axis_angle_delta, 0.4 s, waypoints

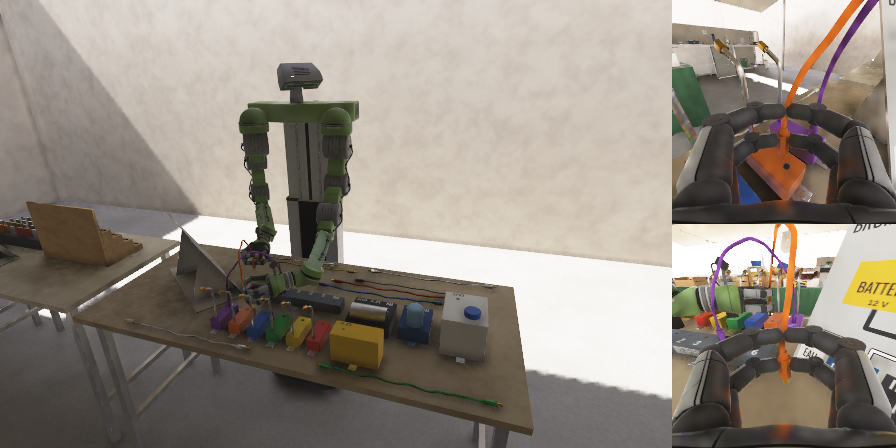R 456 -58 109, 97 23 -5, 23 -97 0, 0, tips 19 -8 129, 18 7 130, -18 12 129, -18 -12 129. L 689 32 113, 62 -78 -7, -78 -63 0, 0, tips 19 9 130, 18 -6 129, -18 -12 129, -18 12 129. Base. Camera 1669 706 827, -88 -29 -38, -30 95 -3

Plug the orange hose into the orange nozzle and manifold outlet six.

right position: 0.0 0.0 0.0; rotation: 0.18 0.39 0.90 0.1; thumb: 0.0 1.5 -1.1; index: 0.0 -2.8 -2.3; middle: 0.0 -2.6 -1.8; ring: 0.0 2.7 -1.9
left position: 0.2 -0.3 -0.6; rotation: 0.28 0.84 0.47 0.2; thumb: 0.0 -1.8 -1.4; index: 0.0 2.6 -2.2; middle: 0.0 2.7 -2.0; ring: 0.0 -2.6 -1.9
base: 0.0 0.0 0.0
